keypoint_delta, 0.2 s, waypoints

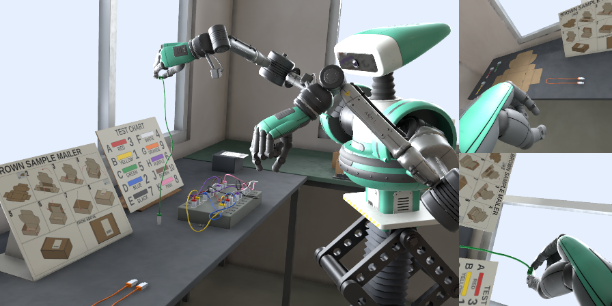R -197 150 1752, -43 59 68, -87 -6 -49, 1, tips 14 36 124, 16 60 125, 6 45 65, -10 43 58, -22 41 53. L 98 276 1180, -6 99 12, 98 3 20, 9, tips 15 -30 124, 15 -64 125, 6 -44 74, -10 -40 66, -21 -39 59. Base. Camera 635, 1 21 98, 100 -6 0

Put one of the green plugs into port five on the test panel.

R500500499497500497505500501t501505499i501495499m500500499l500500500 L499501498496501500505501502t500500500i500500500m500500500r499500500l500500500 B496491499
